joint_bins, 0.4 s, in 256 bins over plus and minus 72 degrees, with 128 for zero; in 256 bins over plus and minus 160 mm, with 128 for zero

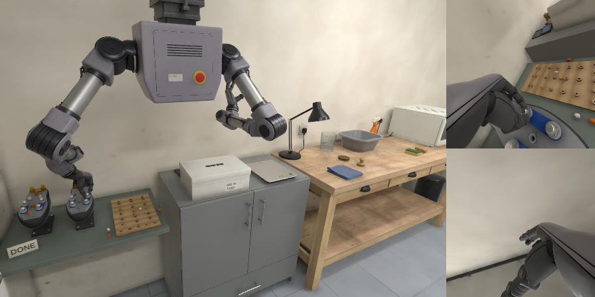R joints -47 18 140 42 64 -153, 237 -423 664, 2 -73 68, 82 40 41, 96, tips 15 -12 123, 26 105 124, 5 106 125, -16 106 122, -40 102 103. L joints -36 37 105 60 -36 -46, 247 382 189, 0 0 -100, -79 61 0, 4, tips 16 -33 124, 21 -58 125, 5 -45 63, -12 -42 56, -28 -39 51. Torso joints 755. Base. Camera -971 302 813, 83 -43 -34, -45 -89 3

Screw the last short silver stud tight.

128 128 128 128 128 128 255 128 128 128 128 128 128 128 128 128 128 128 128 128 128 128 125 123 129 112 134 148 14 127 140 132 129 117 132 128 128 128 128 128 128 128 128 127 128 128 128 128
